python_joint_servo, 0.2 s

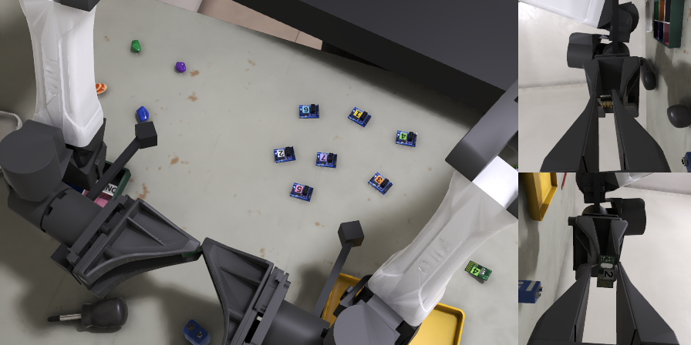R joints 11 69 87 -78 17 101, 517 -34 118, 10 99 6, -2 -6 100, 25. L joints 16 70 83 -70 18 97, 509 -11 120, 3 -100 4, 1 -4 -100, 14. Camera 691 126 862, -35 -17 -92, -46 89 2
right.servo_j([0.188, 1.210, 1.517, -1.367, 0.292, 1.757])
right.gripper.move(0.025)
left.servo_j([0.278, 1.214, 1.444, -1.227, 0.309, 1.691])
left.gripper.move(0.014)

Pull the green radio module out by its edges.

right.servo_j([0.188, 1.210, 1.517, -1.368, 0.292, 1.764])
right.gripper.move(0.032)
left.gripper.move(0.010)
